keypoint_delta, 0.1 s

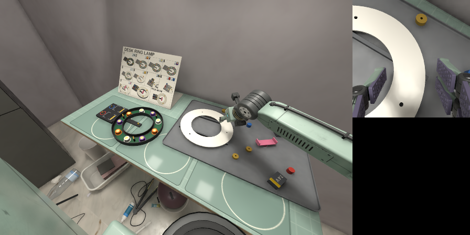R 254 444 464, 9 80 59, 99 -14 3, 66. Base. Head 28 43. Camera 520, 0 68 73, 100 0 0

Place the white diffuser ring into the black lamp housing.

R501500501499500500499500502 B500500500
